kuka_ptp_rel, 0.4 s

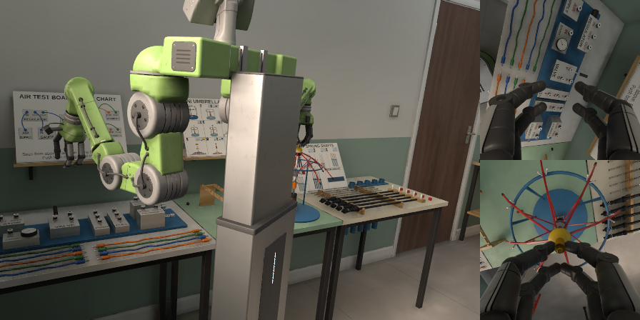R joints 92 49 53 16 107 163 149, 68 -769 352, 1 0 -100, -69 -72 0, 10, tips 18 -13 147, 18 13 146, -18 6 146, -18 -5 146. L joints -10 -6 81 63 114 155 -66, 554 114 326, 37 -7 -93, 91 -16 37, 40, tips 18 28 147, 18 -28 146, -18 -28 147, -18 28 146. Torso joints 669. Base. Camera -540 883 639, 48 -85 -22, -86 -50 7

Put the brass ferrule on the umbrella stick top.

R: PTP_REL {A1 0.01, A2 -0.13, A3 0.26, A4 -0.08, A5 -0.07, A6 0.08, A7 -0.09}
R: GRIP(17.7)
R: SET_thumb({thumb_x -0.2, thumb_y -7.8, thumb_z 0.9})
R: SET_index({index_x 0.0, index_y 9.1, index_z 1.4})
R: SET_middle({middle_x 0.0, middle_y 8.6, middle_z 1.1})
R: SET_ring({ring_x 0.0, ring_y -9.0, ring_z 1.7})
L: PTP_REL {A1 0.07, A2 -0.04, A3 0.01, A4 0.04, A5 0.05, A6 0.01, A7 -0.04}
